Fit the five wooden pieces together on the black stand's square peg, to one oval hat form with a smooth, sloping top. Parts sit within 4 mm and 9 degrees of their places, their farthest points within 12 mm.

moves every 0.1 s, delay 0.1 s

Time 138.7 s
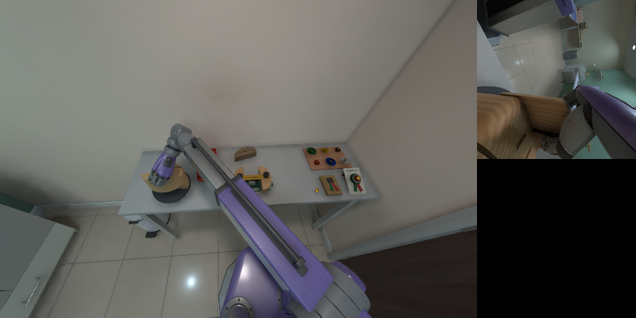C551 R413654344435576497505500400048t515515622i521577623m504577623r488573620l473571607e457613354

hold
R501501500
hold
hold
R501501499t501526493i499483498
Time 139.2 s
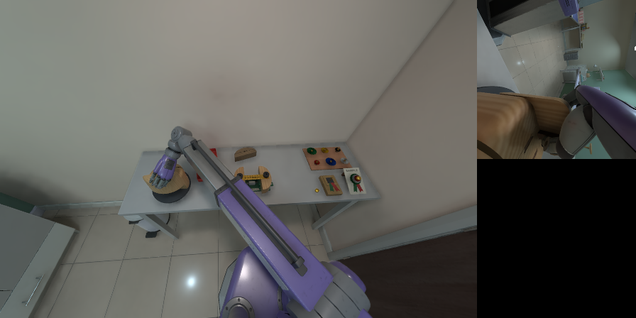C551 R413656344435576497505501400048t515515622i521577623m504577623r488573620l473571607e457615354

R501504499t500519495i499487498m500491498r500498500
R501505500501500501500t499514497i500489499m500492499
R501504500503500501500t498511497i500491499m500493498r500499500
R502504499509500500500t498508498i500492500m501494499
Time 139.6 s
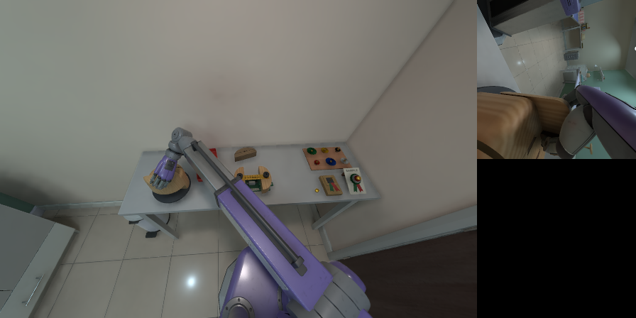C551 R413658345434575498505502400049t515514622i521578623m504577623r487573620l473571607e457617353

R502505498515500501500t499506499i500493500
R501505498518500501500t499505499
R501505498519500501500t499504499m500495499
R501505498519500501500t499503499i500492499r500498499
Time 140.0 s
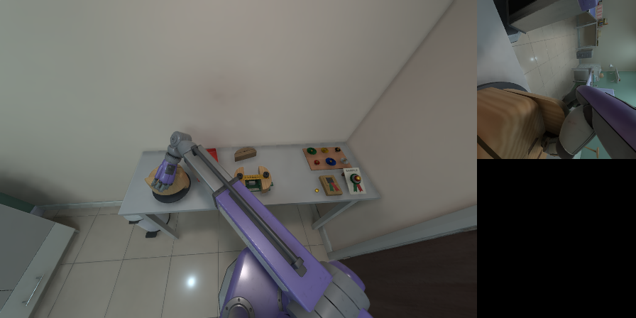C551 R413660344434574514506523403051t516513623i521580623m504578623r487573620l473571607e458614343

R501505499518500502500m500496499
R501503500511500501500t497503499i500491500
hold
Rm500497500r500501500
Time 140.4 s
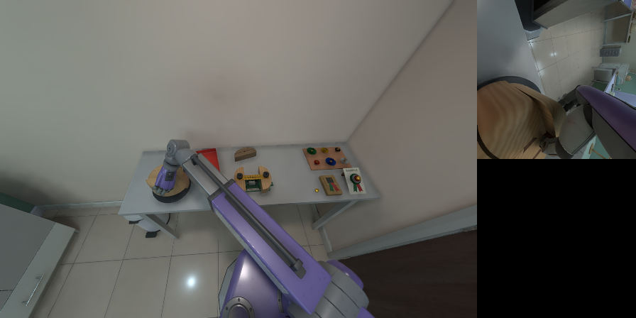C551 R413661344433569527505541409053t517512623i520582623m504578623r487571619l473571607e459614336

Ri501490500
R501501501503501500500t497503499i501493500
R501504499509501501500t499501500i500497500m500499500r500499500
R501506498515500502500t500499500i500499500m500500499r500499500
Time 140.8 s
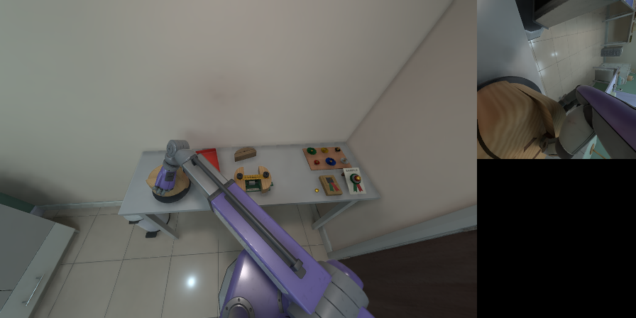C551 R413662344433568529505543410055t517512623i520584623m503579624r487572619l473571607e460614334

R501504498512500501500i500499500r500501500l500501500
Rt500500499i500499501m501500500l500502500
R501499501i501499500m501500500r500502500
R501498500t499498499i501500500m501502500r500503500l500504500
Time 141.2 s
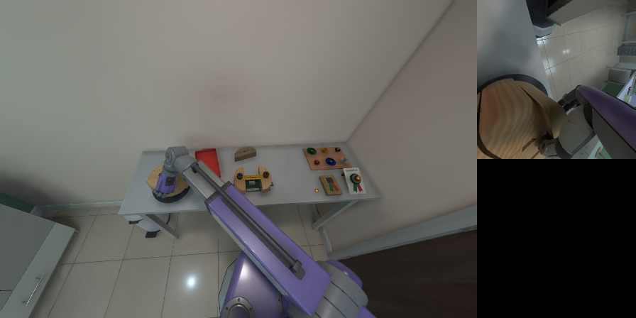C551 R413663344432564537505554416060t518509623i520587623m503581623r487572619l473572607e461614329

R501497499t498494499i501504499m500508499r500509500l500508499
R501495499t497492499i501509498m500514499r500516500l500513498
R501487498t497490499i501513497m500513500r500517500l500513497
R501478498t498492500i501512497m500511500r500515500l499516495
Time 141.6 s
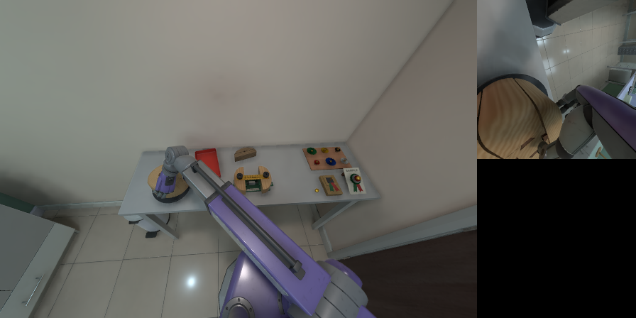C551 R413661344432563538504554416075t516502622i521593622m504591623r487584619l473583606e461612329

R502467497499500500500t499492500m500509500r500514500l500511496
R506460494496500500500t500492501m500509500r500514500l499511495
R514461489491500500500l499508496
R521467485486500499500
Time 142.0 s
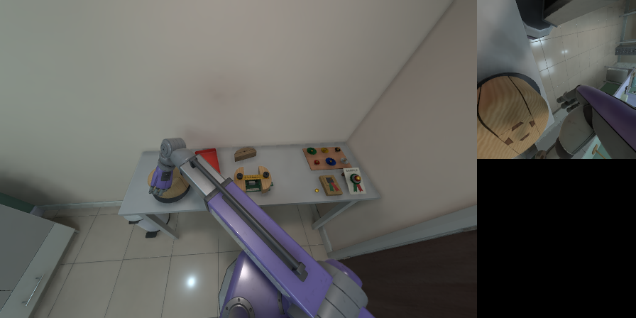C551 R415647341433565535505551414093t515491622i522603619m504603623r487603619l472597601e463600329

R525475484484500499500
R524482484485500499500
R520486487489500500500
R515490490494500500500
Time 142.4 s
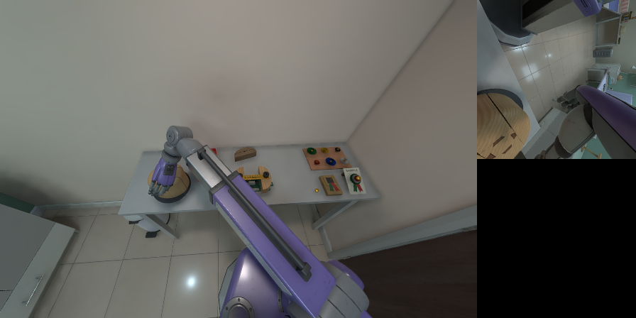C551 R424638334433572521505532405093t515490622i522603619m504605623r487606619l471601598e471595330

R508495494497500500500
hold
R501500500
hold
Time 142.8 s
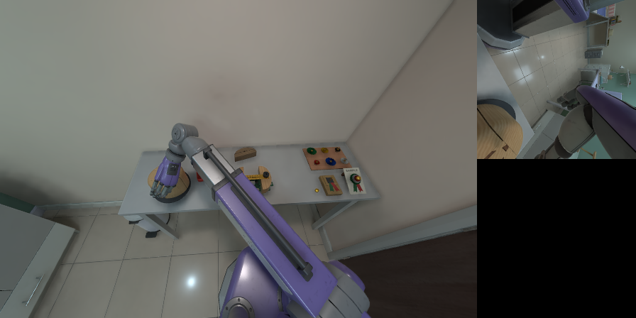C551 R427636332433572518505528404093t515490622i522603619m504605623r487606619l471601598e472594330

hold
hold
hold
hold
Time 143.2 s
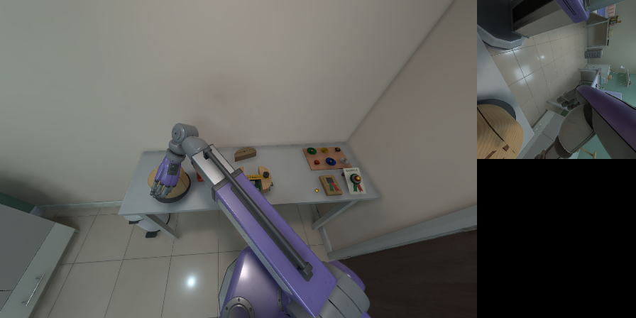C551 R427636332433572518505528404093t515490622i522603619m504605623r487606619l471601598e472594330

hold
hold
hold
hold
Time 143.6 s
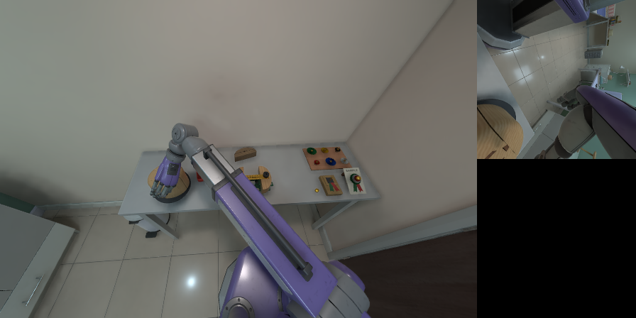C551 R427636332433572518505528404093t515490622i522603619m504605623r487606619l471601598e472594330

done
